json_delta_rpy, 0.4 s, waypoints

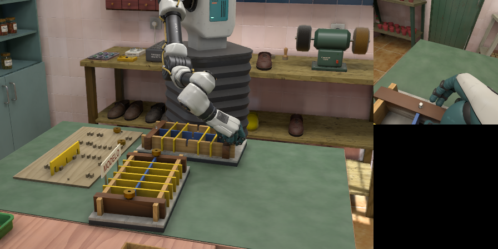R 523 -193 64, -35 31 -88, 67 74 0, 31, tips 15 24 124, 23 70 125, 6 69 125, -10 39 64, -21 39 58. Base. Camera 1788 -937 640, -86 39 -34, 42 91 0

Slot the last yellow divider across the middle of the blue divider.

{"arm": {"position": {"x": -0.2, "y": -0.4, "z": 12.2}, "rotation": {"roll": 0.0, "pitch": -0.2, "yaw": -0.1}, "grip": 0.19, "thumb": {"thumb_x": 0.0, "thumb_y": 9.0, "thumb_z": 0.0}, "index": {"index_x": 0.0, "index_y": -5.0, "index_z": 0.0}, "middle": {"middle_x": 0.0, "middle_y": -4.0, "middle_z": 0.0}, "ring": {"ring_x": -0.3, "ring_y": 0.5, "ring_z": 0.9}, "little": {"little_x": 0.1, "little_y": 0.0, "little_z": 1.5}}, "base": {"forward": -0.3, "left": 0.6, "turn_left": 0.0}}
